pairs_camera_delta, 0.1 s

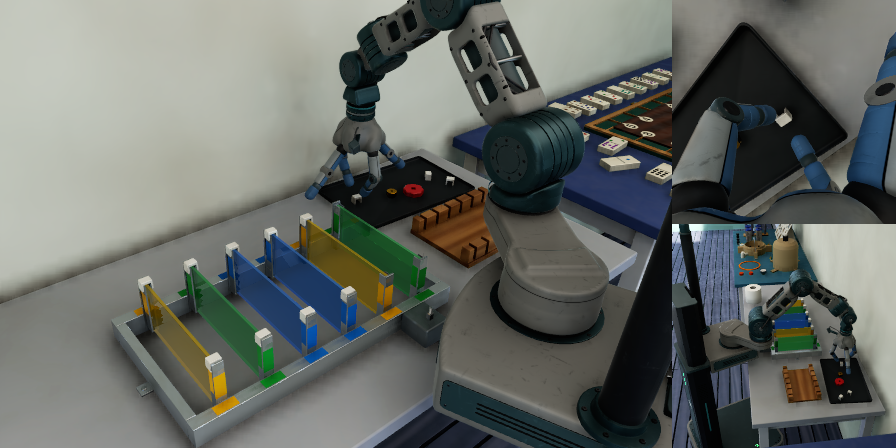R 46 -86 1334, -2 84 54, -60 -44 67, 32, tips 0 -25 158, 124 0 138, 0 26 157, -124 0 138. Base. Camera 692, 2 -84 -54

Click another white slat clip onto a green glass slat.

position x=+0 y=-1 z=+0 rotation rx=+0.2 ry=-7.4 rz=-4.7 grip=-6 thumb thumb_x=+0 thumb_y=+4 thumb_z=-1 index index_x=-1 index_y=+0 index_z=+0 middle middle_x=+0 middle_y=-5 middle_z=-1 ring ring_x=+0 ring_y=+0 ring_z=+0 | base forward=+0 left=+0 turn_left=+0.0
